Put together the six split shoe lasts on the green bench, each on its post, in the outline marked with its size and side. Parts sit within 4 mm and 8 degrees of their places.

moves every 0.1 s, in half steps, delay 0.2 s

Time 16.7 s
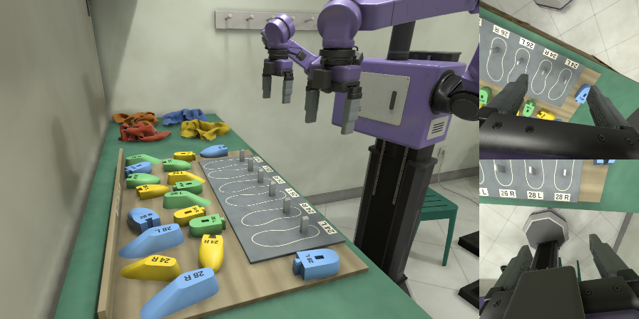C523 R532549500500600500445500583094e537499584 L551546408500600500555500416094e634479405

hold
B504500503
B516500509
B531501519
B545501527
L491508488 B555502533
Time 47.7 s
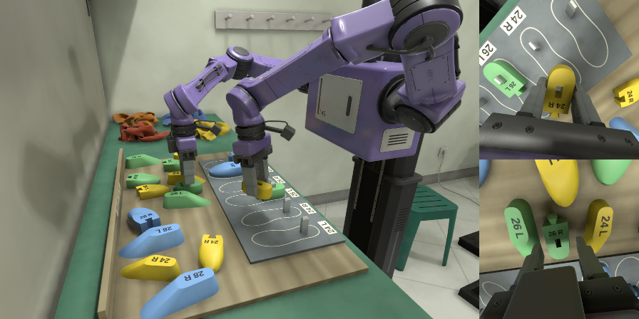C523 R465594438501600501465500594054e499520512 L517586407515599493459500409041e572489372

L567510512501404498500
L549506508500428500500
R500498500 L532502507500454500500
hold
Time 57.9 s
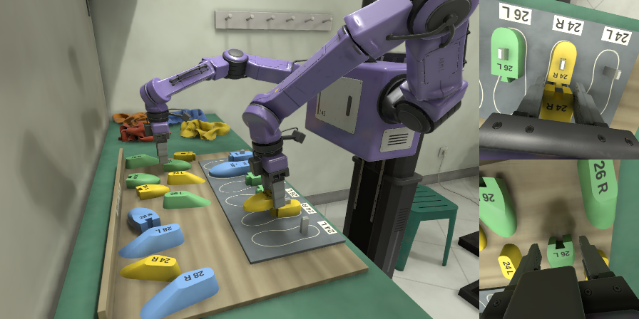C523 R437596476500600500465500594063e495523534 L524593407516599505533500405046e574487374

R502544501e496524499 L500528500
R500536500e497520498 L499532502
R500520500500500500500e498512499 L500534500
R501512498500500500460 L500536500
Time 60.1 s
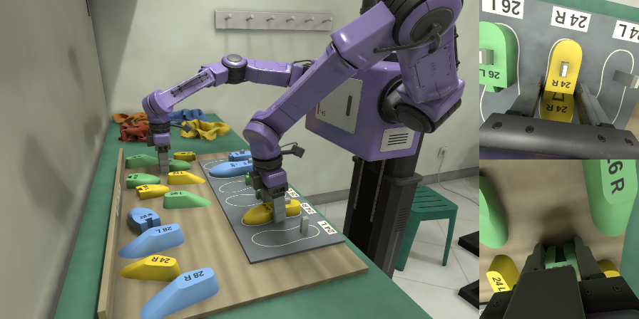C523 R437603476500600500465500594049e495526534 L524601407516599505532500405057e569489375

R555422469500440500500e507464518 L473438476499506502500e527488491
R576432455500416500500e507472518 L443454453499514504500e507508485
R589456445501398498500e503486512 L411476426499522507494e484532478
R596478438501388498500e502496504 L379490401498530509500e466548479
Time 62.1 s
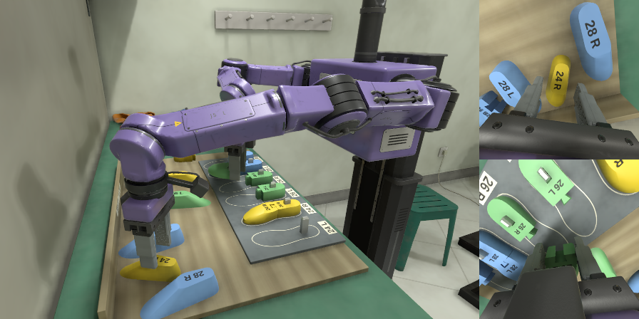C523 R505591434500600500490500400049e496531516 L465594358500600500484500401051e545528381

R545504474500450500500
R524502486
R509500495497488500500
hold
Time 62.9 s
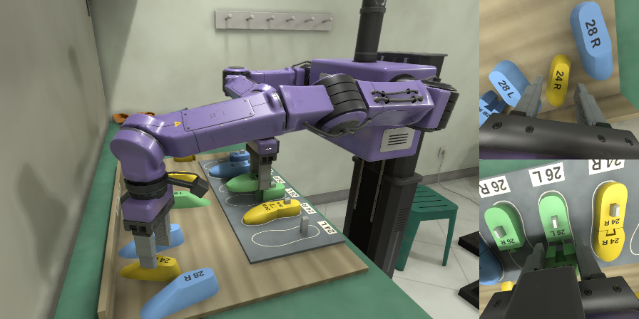C523 R516592427500600500533499406049e498535510 L464594358500600500484500401051e545528381

R502506501 L501512498
R502512501502502501500 L503524500500498500500
R503520502 L503540500
R503526500 L500548500
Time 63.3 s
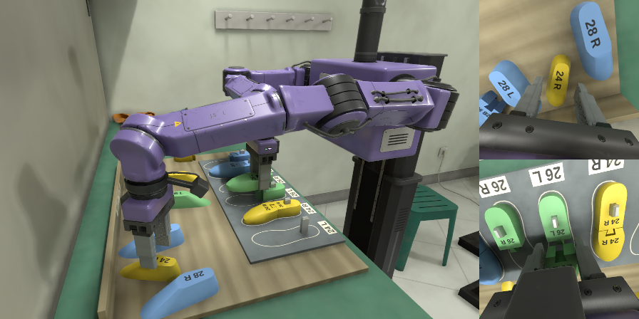C523 R516593427500600500533500406049e498535510 L464595358500600500484500401051e545529381

R503532500 L500544500
R500536500 L500534500
R500538500e501526498 L500520500
R502538501e502530497 L500510500499500502460
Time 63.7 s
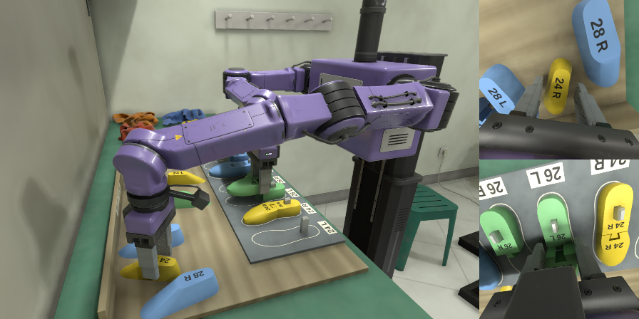C523 R516597427500600501532501405049e498537509 L465602358500600500485500401051e544533381

R502532501 L500504500499500502460
R500522500 L500500500500500500461
R500514500
hold
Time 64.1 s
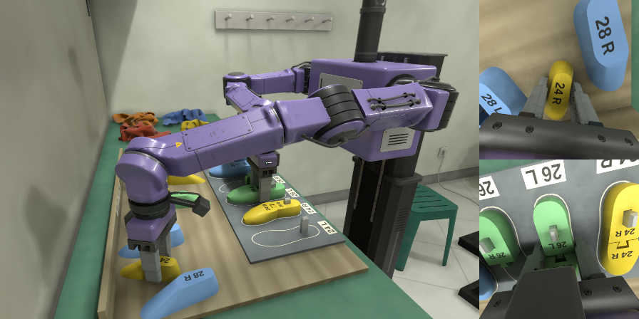C523 R516602427500600500532500405049e498540509 L465603358500600500484500401037e544532381

R500506500
R500502500
hold
hold
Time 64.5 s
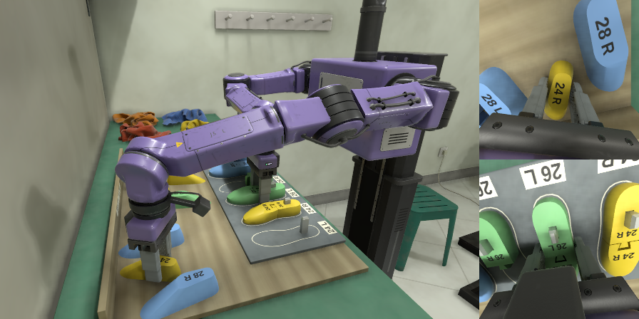C523 R516602427500600500532500405049e498540509 L465603358500600500484500401037e544533381

R500500500
hold
hold
R500502500500500500512
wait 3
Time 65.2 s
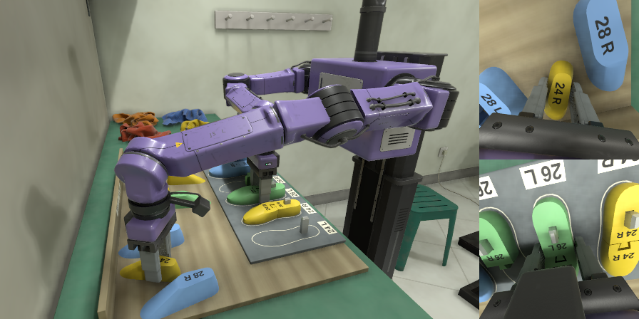C523 R516602427500600500532500405061e498540509 L465603358500600500484500401037e544533381

R499496502 L500498500
R500482500 L500484500
R500464500 L502464501
R494440501 L502434501
R484422505500502503500 L504410501
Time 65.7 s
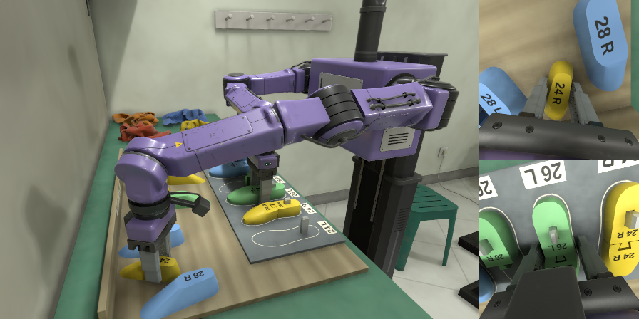C523 R516600427500600500532500405061e498539509 L465602358500600500485500401037e544532381

R454422510499504504500e494458521 L509402505
R421436517498506509500e491472534 L519410512500496500500
R382460525496508512500e488494541 L539436531500492500500
R354478531496510515506e489502547 L565462550500486500500e572398447
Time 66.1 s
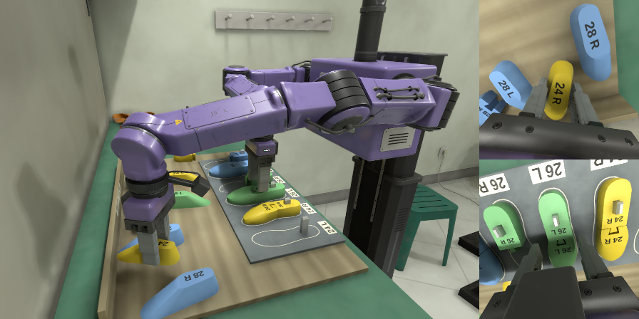C523 R511589428498600500531501405061e497532511 L466588358499600500485500401037e547523379

R337490533495510516500e489510547 L595484574500480500500e590392443
R329498537497510518500e491514541 L620496593501474498500e599400450
R324498538495510519500e493516535 L636498605501472498500
R321498538495510519500e494516524 L642500610501470498500
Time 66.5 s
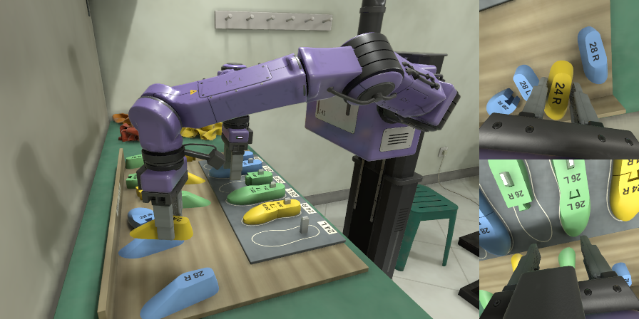C523 R487586433490599498526500403067e495533519 L478583368499600499494499400037e559506370

R320500540495512519500e496514515 L645504610501470498500
R321502538495512519500e499516502 L645508610501470498500e561452497
R320508540497510520500e501516488 L645518610501470498500e573436511
R321512538497510520500e504516475 L643526609501470498500e558438523
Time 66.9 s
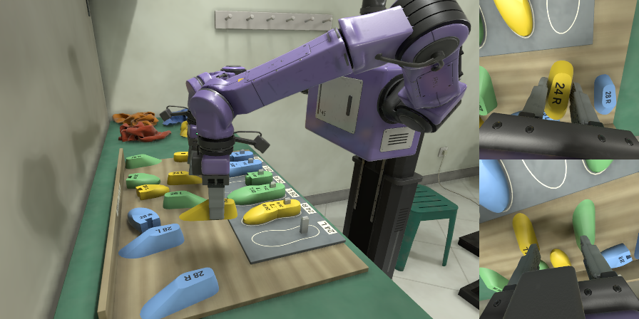C523 R462586438482598497521500402067e495535521 L497583383499600499508499400037e574493367

R329514537497510520500e508514461 L639528605503470500500e550438534
R342512534497510520500e512510449 L628524597501472498500e539448535
R375506527498508516500 L601516576501478498500e529460530
R410502519497504513500 L572510554501484498500e519472525
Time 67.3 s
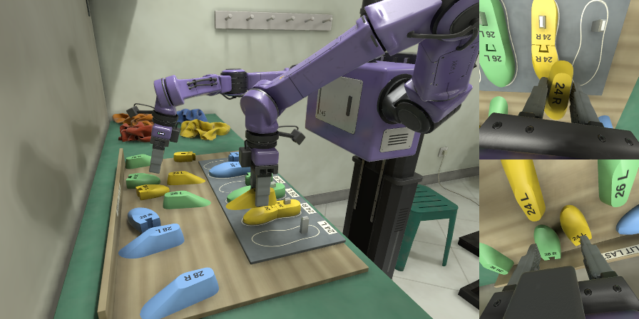C523 R432588445471596496514501401067e496538516 L521587401499600499526500403037e583483371

R450500509498502509500 L542504530
hold
R490500500
hold
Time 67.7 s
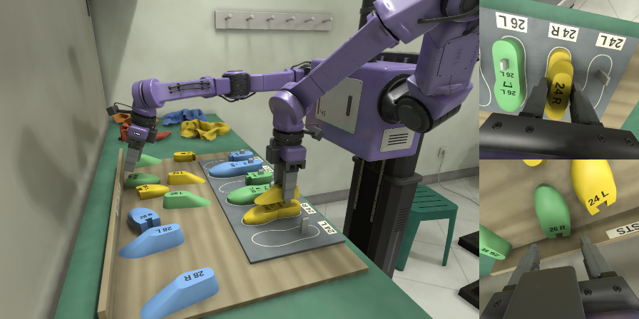C523 R421589448467594496512500401067e498538510 L530589408499600500532500405037e585480374

hold
hold
R501516498 L499506502
R500532497 L498512503
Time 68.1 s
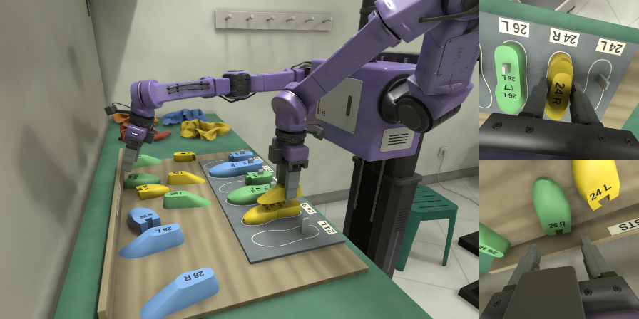C523 R420589448466594496512500401067e498538510 L531589408500600500533500405037e586480374

R498546499 L498518503
R498548499 L496522502
R500550500 L499522502
R500550500 L500522500
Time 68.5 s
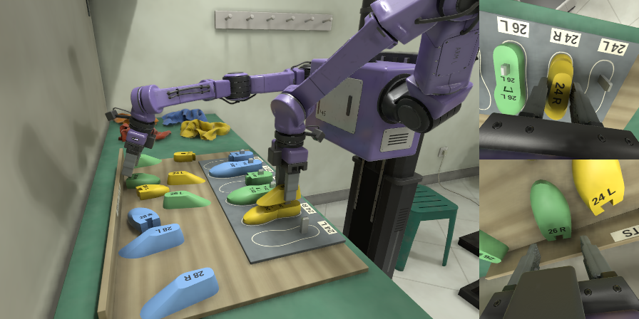C523 R420595447466594496512500401067e498540509 L530591409500600500533500405037e583480375

R500544500 L502520501
R500536500 L500518500
R500522500
R500512500
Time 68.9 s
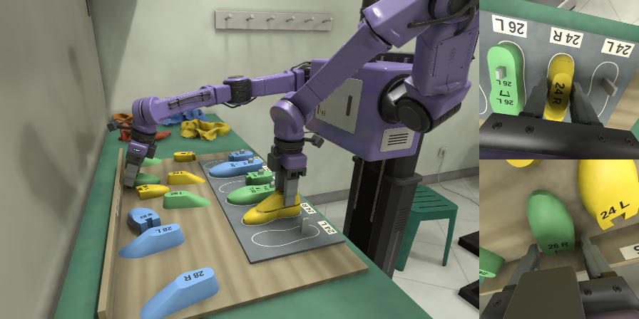C523 R420602447466594496512500401067e499543508 L530594409500600500533500405037e581481376

hold
hold
hold
R500500500500500500460
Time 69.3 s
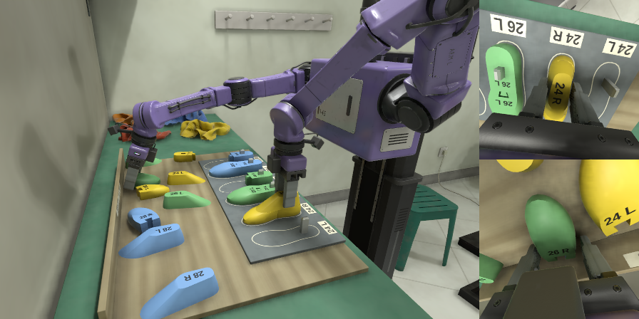C523 R420603447466594496512500401067e499543507 L530595409499600500533500405037e580481376

R500500500500500500460
R500498500500500500460
R500498500500500500490
R500498500500500500490
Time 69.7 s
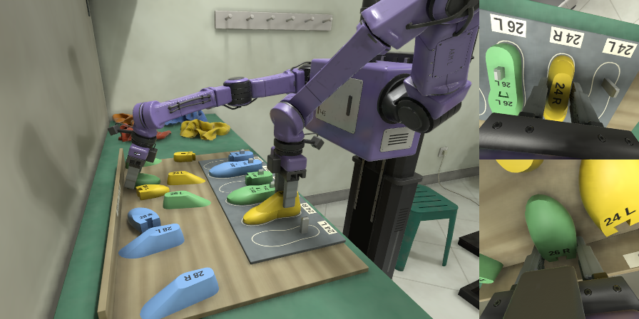C523 R420603447466594496512500401052e499543507 L530595409499600500533500405037e580481376

R500500500500500500490
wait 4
L500504500500500500511
hold
hold
hold
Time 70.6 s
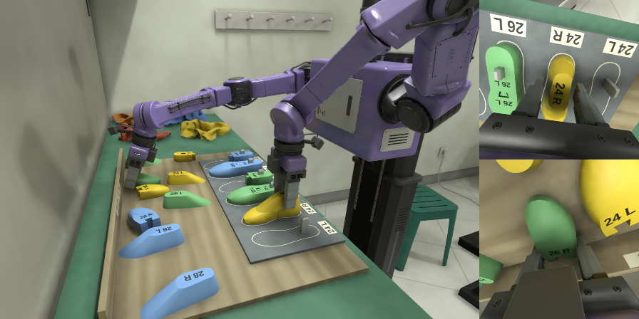C523 R420603447466594496512500401052e499543508 L530595409499600500532500405048e580481376

R500488500 L502490501
R500472500 L500476500
R501444498 L499456502
R503418500500502500500e495470509 L497440500e540490491
R512410501500510500500 L485438493
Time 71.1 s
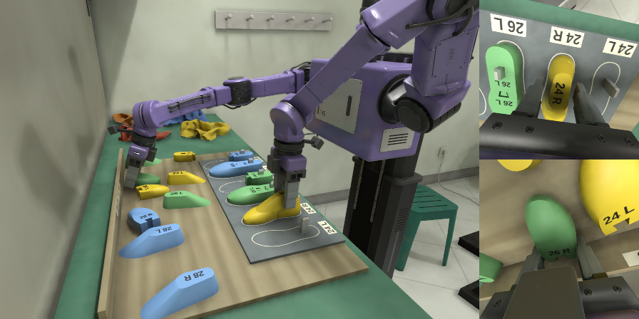C523 R420601447466594496512500401052e498542508 L530593409499600500533500405048e582480376

R526422502500524500500 L462450483500498500500
R548448504500548500500 L431468469
R575474505500576500500 L395484456500494500500e447526497
R598492508500600500500e499484504 L368494445500494500510e426540498
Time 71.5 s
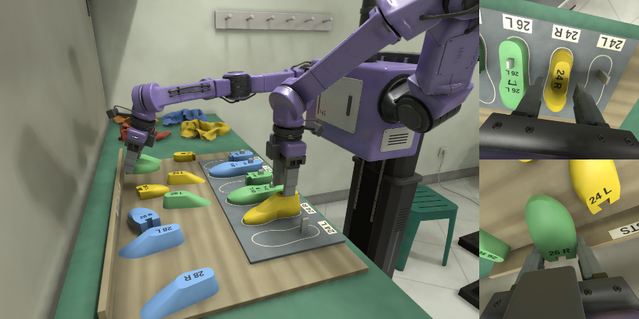C523 R422588447465594498505500400052e497537511 L527585407499600500533500406048e585480374

R616498507501616498500e503484492 L349500436500494500500e410552501
R626502507501624498500e506482482 L343510431500494500500e401562507
R631500508501626498500e508474476 L340522432500494500500e393574513
R632500506501628498500e510468475 L340538432500492500500e390590521
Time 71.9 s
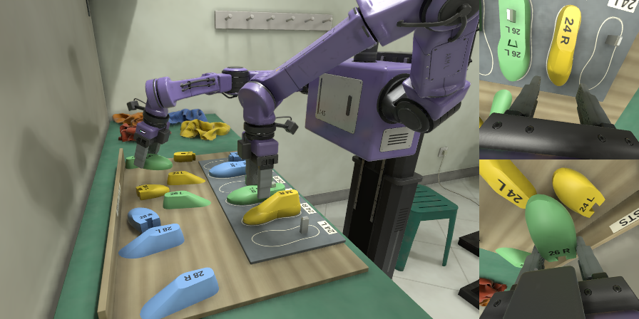C523 R437586448469594515455500411052e497534512 L507583399500600500536500407058e573487374

R635502506501628498500e510462477 L338548432499492502500e387608529
R634502503501628498500e511456483 L343550434
R637500500501628498500e510450490 L351540438500494503500
R637500500501630498500e507452498 L377528450
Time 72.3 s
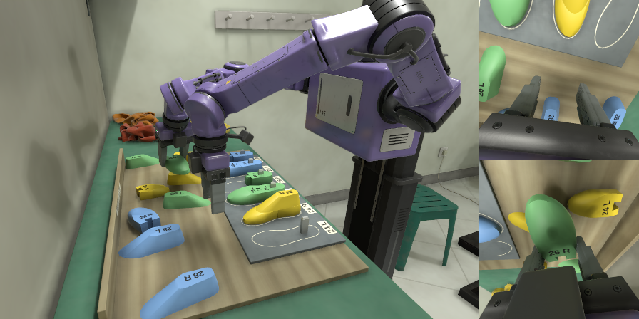C523 R457586449485594531409499459052e498528509 L481588388501600500540500408058e555502378

R638502498501630498500 L408514462500496503500
R636510497500630497500 L443506479
R636520494500630497500e498462532 L470502490
R633526492500626497500e495470542
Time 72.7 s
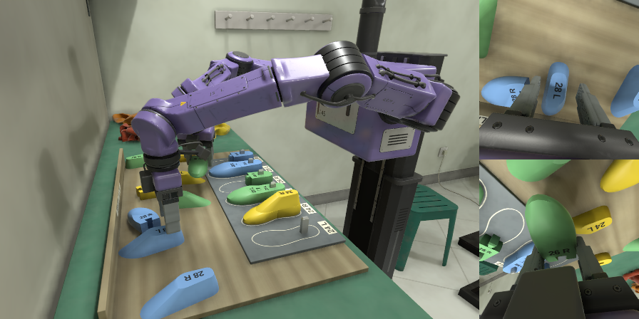C523 R481587448511594533406499535052e499520510 L462593380501600501542500409058e543520386

R626528491500622497500e494474546
R607520492500604497500e496476545
R581512494500580497500e497480536
R552504495500552497500
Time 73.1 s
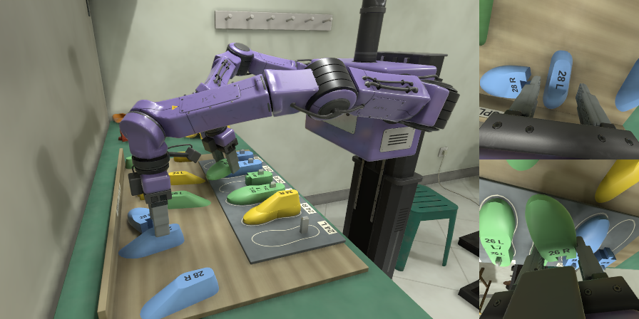C523 R498590447527594521441499581052e499516516 L460593379500600501542501409058e542522388

hold
hold
R504500498
hold
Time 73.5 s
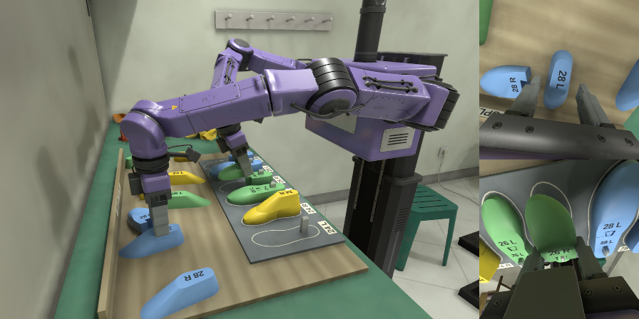C523 R507591447533594512467499594052e499514519 L460593379500600500542500409058e542522388

hold
R500500500499500502500
L500502500
R502506501499502502500 L501510498500498500500
R503512502 L503522500
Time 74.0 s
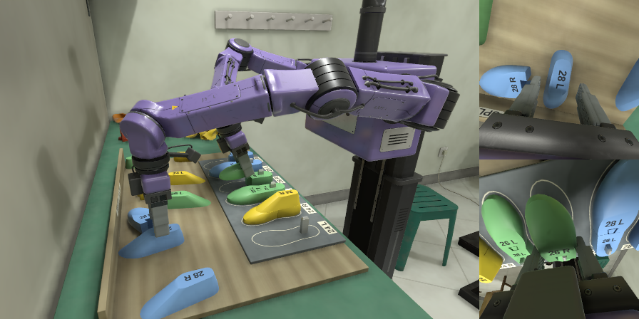C523 R507591446533594512467499594052e499514519 L460593379500600500542500409058e542522388

R503518502 L503540500499498502500
R502524504500502500500 L503552500
R502530501 L501550498
R502536501 L501540498
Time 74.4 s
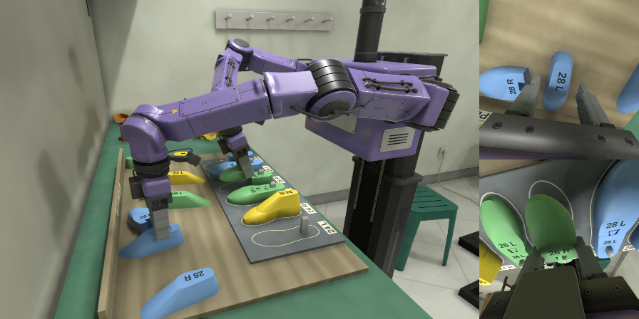C523 R507594447532594511468499595052e498514520 L460598379500600500543500410058e542524387

R500538500 L500526500
R502538501e494524498 L500514500500500500460
R502532501 L500506500500500500460
R500524500499500502500 L500500500500500500460
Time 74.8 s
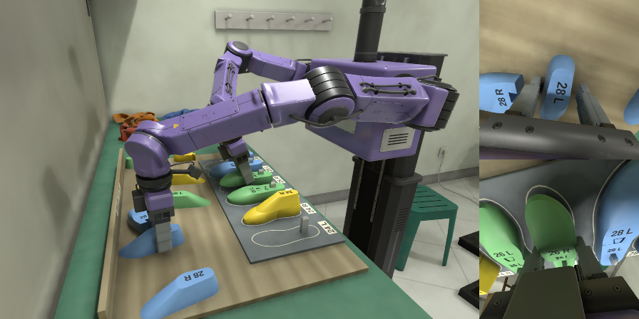C523 R508599447533594512469499595052e498517519 L460603379499600500543500410058e541527388

L500500500500500500490
L500500500500500500490
R500510500 L498500499500500500490
R500504500
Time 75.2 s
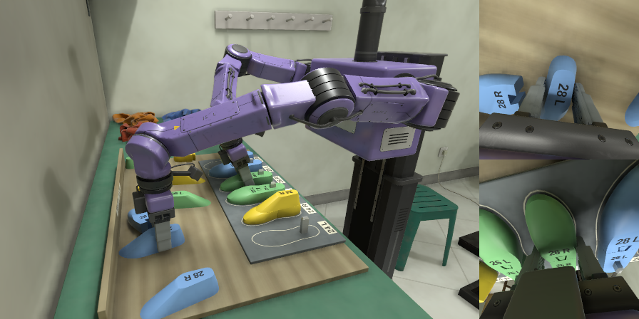C523 R508601447532594511468500595052e497518519 L461603379499600500543500410044e541527388

hold
hold
hold
hold
